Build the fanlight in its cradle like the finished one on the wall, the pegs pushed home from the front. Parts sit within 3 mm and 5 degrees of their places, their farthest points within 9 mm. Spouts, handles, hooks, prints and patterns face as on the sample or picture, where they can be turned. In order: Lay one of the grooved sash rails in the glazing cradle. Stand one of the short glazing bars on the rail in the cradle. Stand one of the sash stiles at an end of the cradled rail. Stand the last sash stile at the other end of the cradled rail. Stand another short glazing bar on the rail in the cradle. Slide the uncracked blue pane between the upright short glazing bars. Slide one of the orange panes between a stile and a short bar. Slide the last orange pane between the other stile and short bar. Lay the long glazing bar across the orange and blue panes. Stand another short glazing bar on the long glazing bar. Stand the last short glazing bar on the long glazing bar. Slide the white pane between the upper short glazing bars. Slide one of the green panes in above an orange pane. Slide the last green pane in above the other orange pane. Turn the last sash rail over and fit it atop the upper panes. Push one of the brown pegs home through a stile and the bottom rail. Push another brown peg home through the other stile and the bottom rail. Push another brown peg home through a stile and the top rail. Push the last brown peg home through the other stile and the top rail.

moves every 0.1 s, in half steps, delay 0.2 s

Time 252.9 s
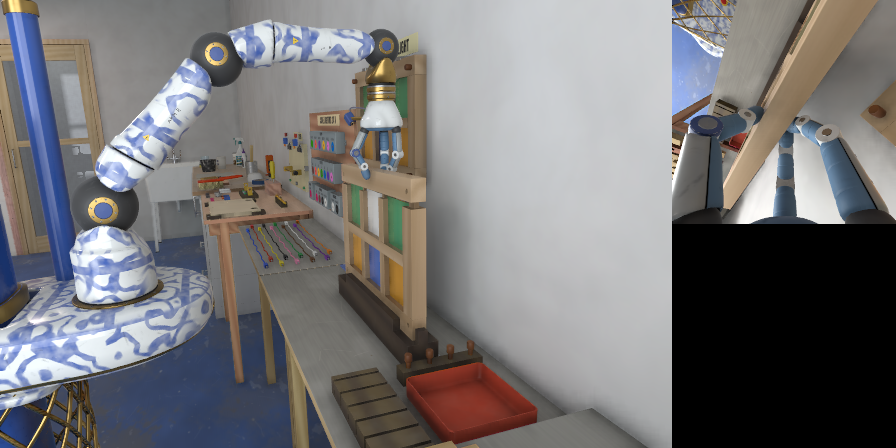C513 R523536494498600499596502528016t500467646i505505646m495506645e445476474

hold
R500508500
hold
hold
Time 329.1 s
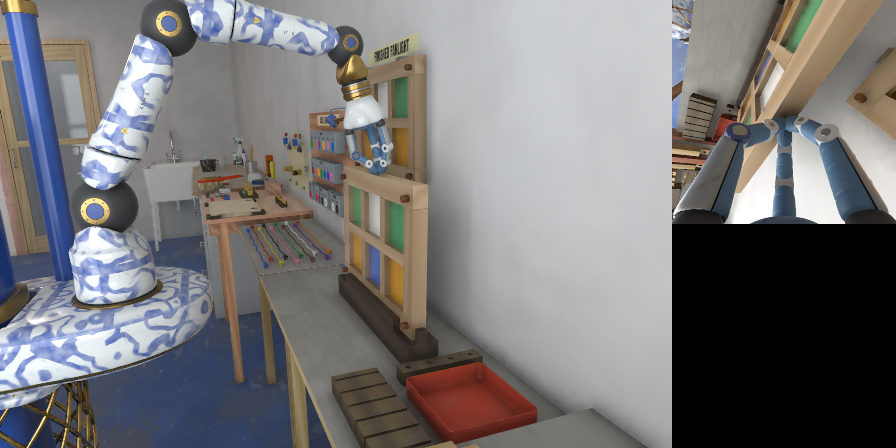C513 R520533492524597506593476528000t500496645i505505646m494505646e429463462

R503530503
hold
hold
hold
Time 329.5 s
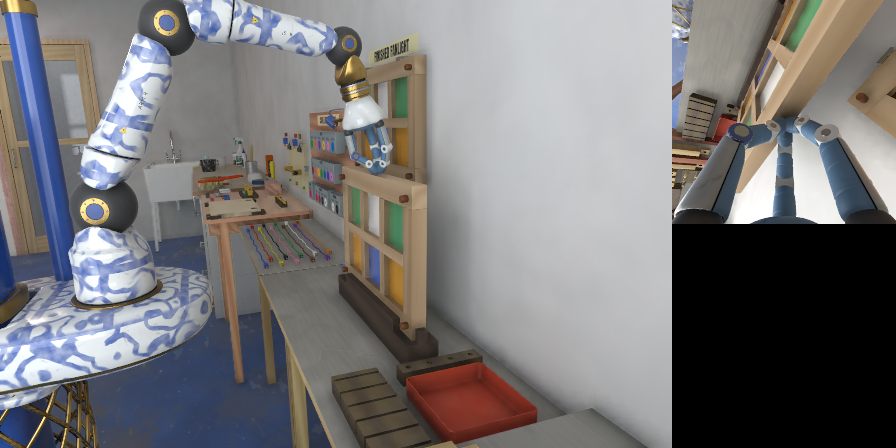C513 R520533492524597506593475528000t500497644i505505646m495505646e429463462

R502530505
R502530507
hold
hold
R502530507
R503530510
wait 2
R501530509
hold
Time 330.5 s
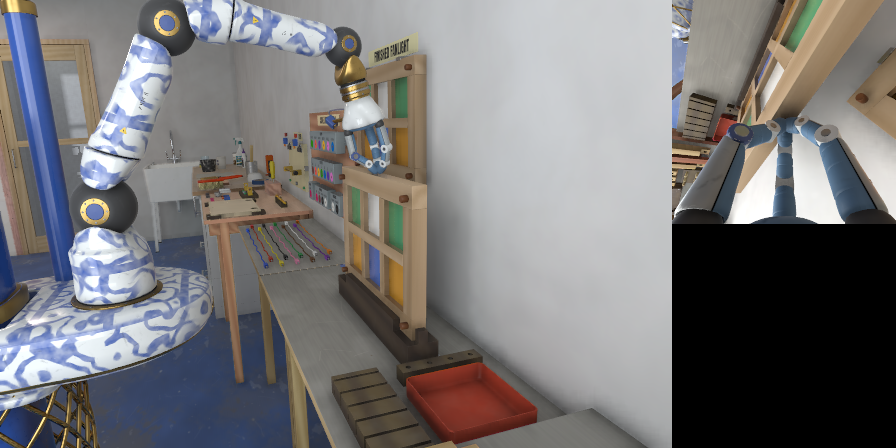C513 R520533492524597506593475528000t500497644i504505646m495505646e429464462

hold
R500530511
R501530513
R501530513
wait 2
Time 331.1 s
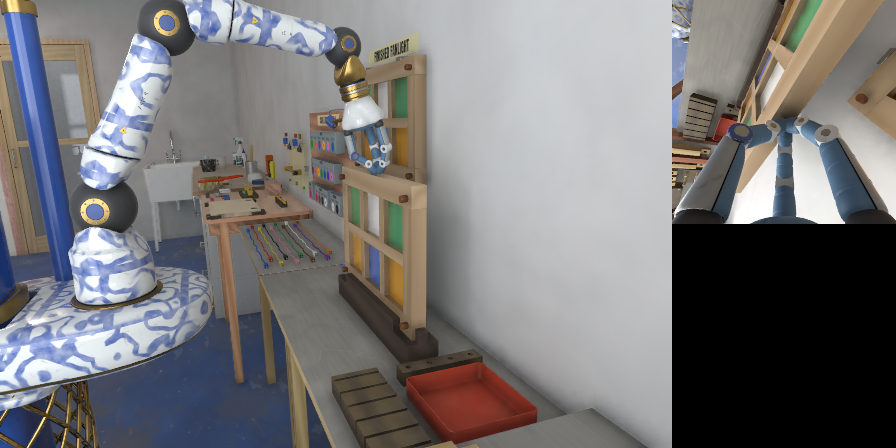C513 R520533492524597506593475528000t500497644i504505646m494505646e429464463

R502522507
R502512501
R502498501
R502486501
R502482501
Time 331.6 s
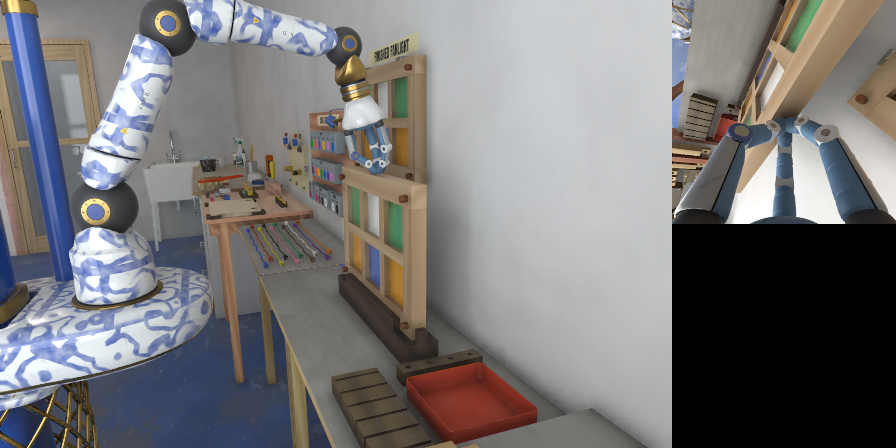C513 R520533492523597506593477528000t500496644i504505646m495504646e429464462

R500488500
R500496500
hold
hold
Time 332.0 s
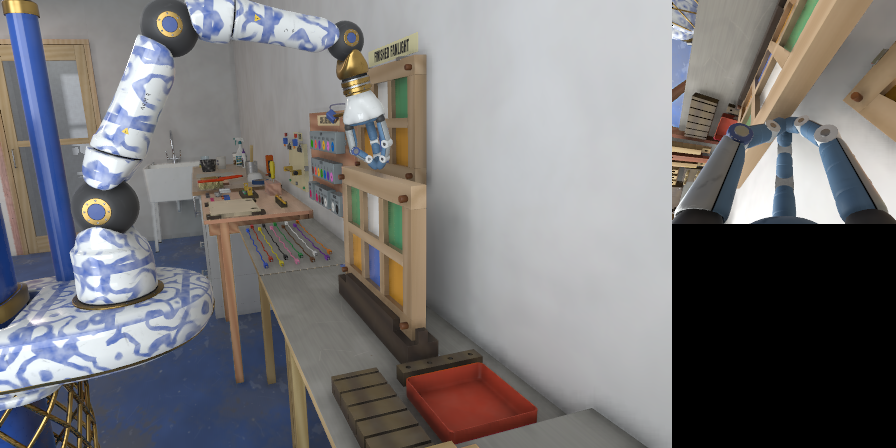C513 R520530492522597506593477528000t500496644i504505646m495504646e429464462

R496488499t500521485i471481472m530481472
R488476498t500494499i496496493m505496493
R463472490t500466503i531516502m470517502
R438476483t500453502i543524501m458525501
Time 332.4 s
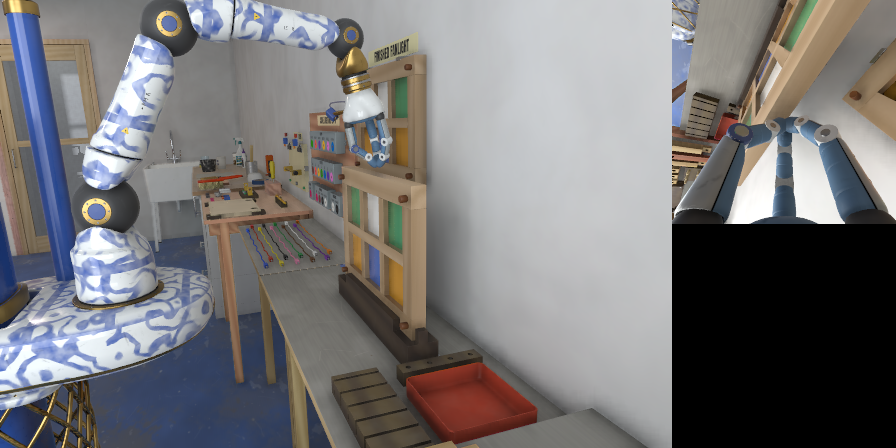C513 R519528492522597506593477528000t500496645i505505646m494504646e429464462

R423476478t500461502i540524502m460524502
R421476477t500475499i524514499
R433482479t500490499
R446486484
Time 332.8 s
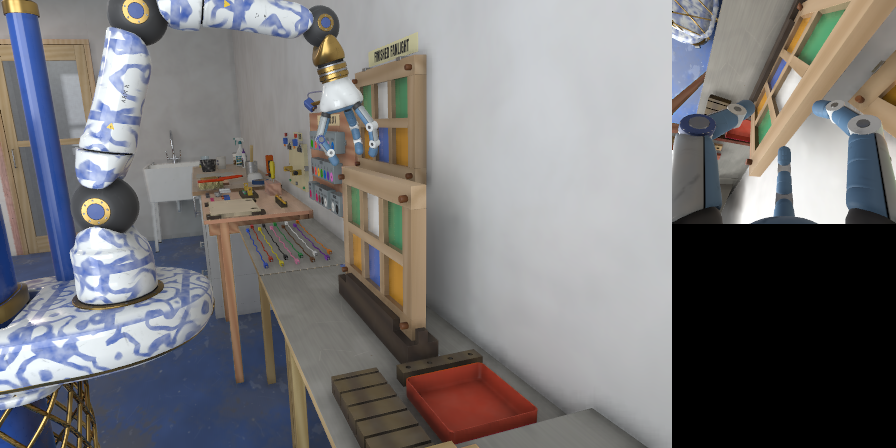C513 R506523488523597506593476528082t500451647i542525648m458525648e417459460

R467490490t500499500i501500500m499500500
R485494494
hold
hold
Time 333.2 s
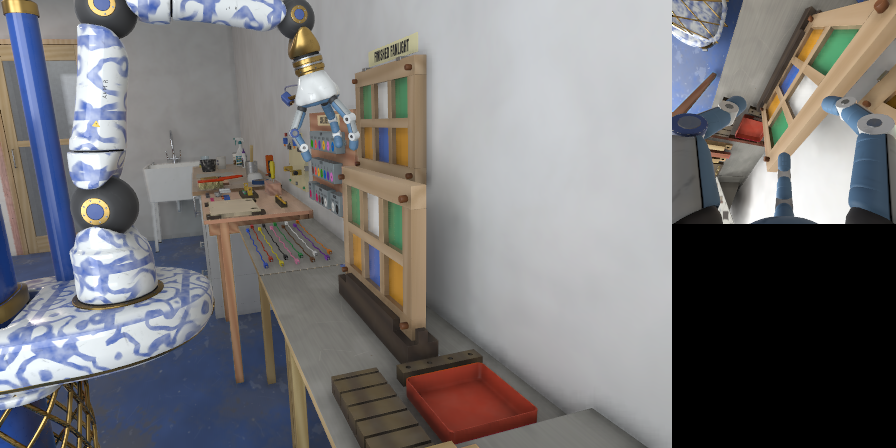C513 R496520485523597506593477528095t500445647i548528647m452528647e404456458

hold
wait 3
R498500499
hold
R500500500
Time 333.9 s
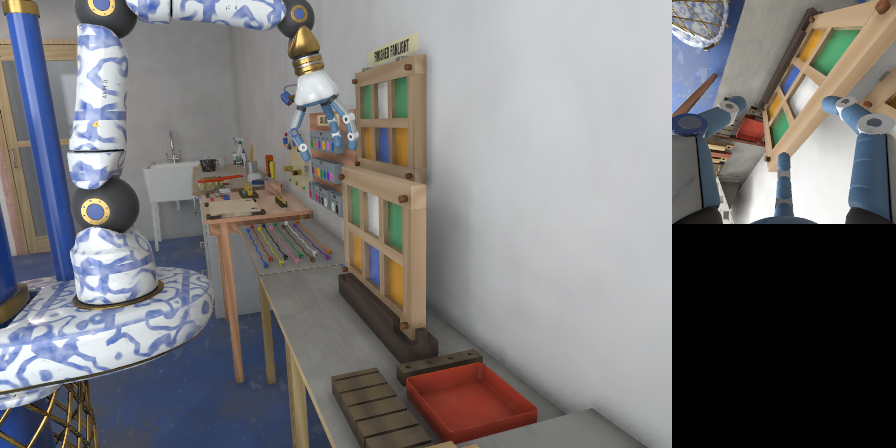C513 R496520485522597506593477528095t500445647i548528647m452528647e404456458

hold
hold
hold
hold
hold
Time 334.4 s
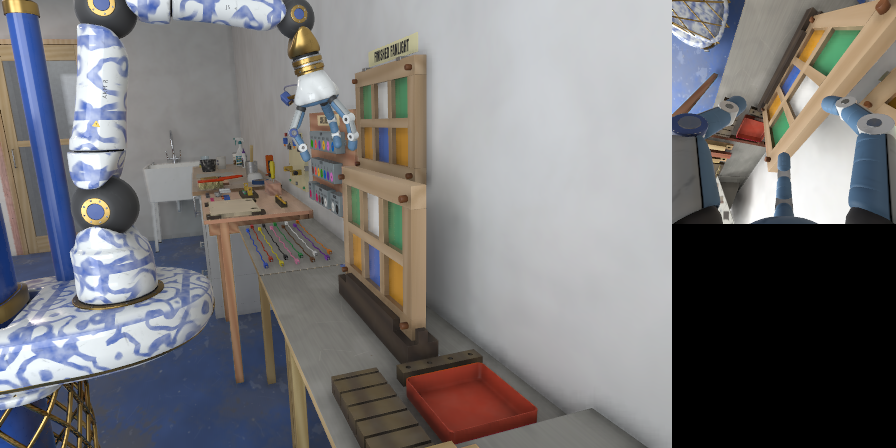C513 R496520485522597506593477528095t500445647i548528647m452528647e404456458

hold
hold
hold
hold
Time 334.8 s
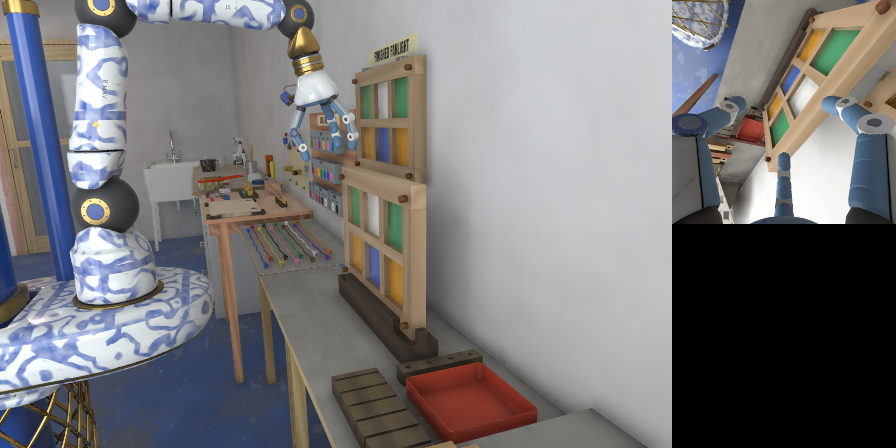C513 R496520485522597506593477528095t500445647i548528647m452528647e404456458

done
